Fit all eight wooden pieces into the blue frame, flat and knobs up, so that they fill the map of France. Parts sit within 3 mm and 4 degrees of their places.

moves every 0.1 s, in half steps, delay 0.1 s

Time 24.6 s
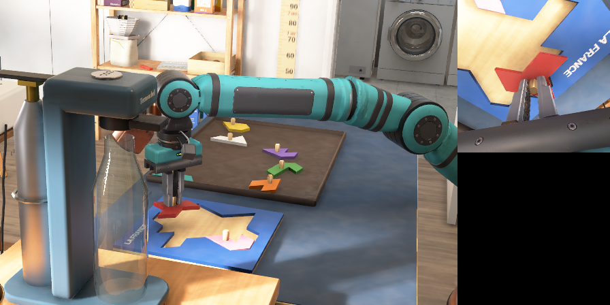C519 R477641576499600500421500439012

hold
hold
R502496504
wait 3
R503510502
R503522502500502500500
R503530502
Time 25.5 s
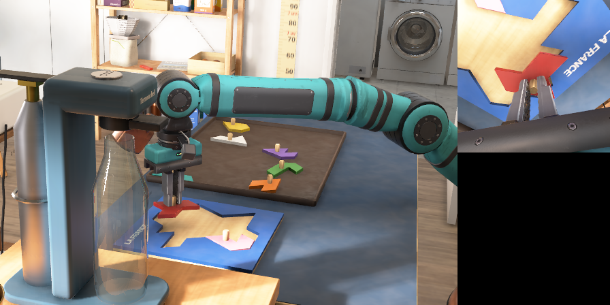C519 R477643576499600500421500439012

R503528502
R502524501
R502518501
R501514498
R499508497
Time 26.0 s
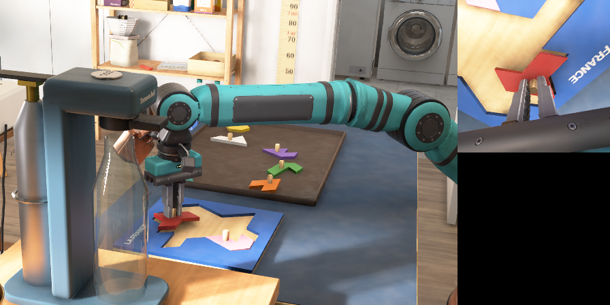C519 R477649576500600501420500439012

R499506497
hold
R500500500
R502498501
hold
hold
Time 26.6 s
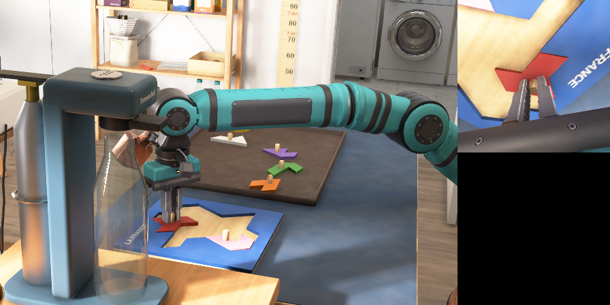C519 R476651576500600501420500439012

R503498502500500500515
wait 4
R502496501
hold
hold
R502472501
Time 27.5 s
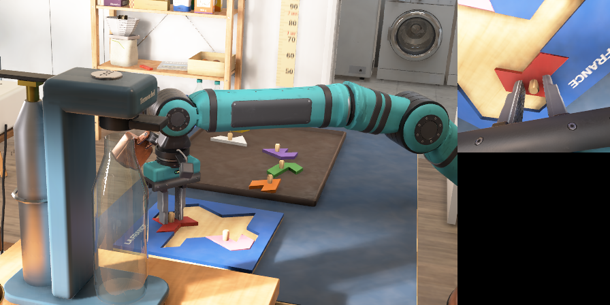C519 R476651576500600501420500439027

R503450507
R501436529500496500500
R499442560500488500500
R495458595498476499500
R496474616498466499500
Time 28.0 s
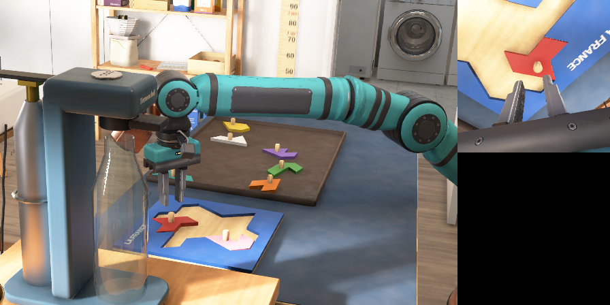C519 R475641584500600501424500435027

R495486630500458500500
R495494632500454500500
R494496634500454500500
R496496635500454500500
R494496634499454502500
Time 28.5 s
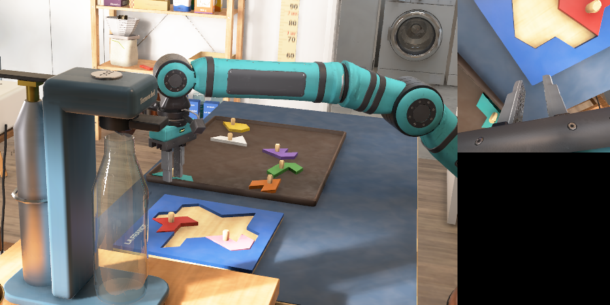C519 R474639612501600500450500413027

R495500630501454503500
R495504618502456501500
R498508601502458501500
R498516573500466500500
R500520551500476500500
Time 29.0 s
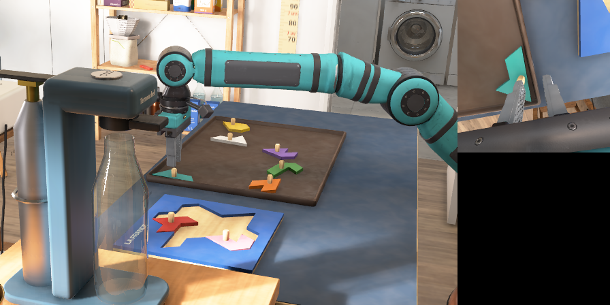C519 R472641637500600500481500402027

R501514526
hold
hold
hold
hold
R502512501
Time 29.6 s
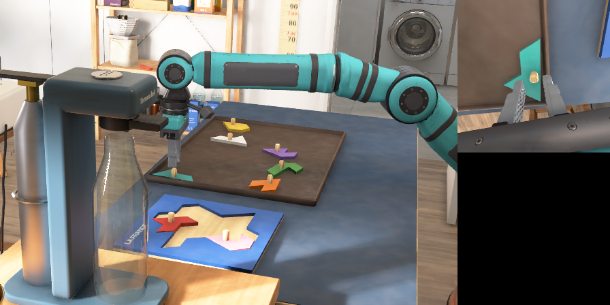C519 R472643640500600500486500401027

R502526501
R502534501
R502528501
R504516500
hold
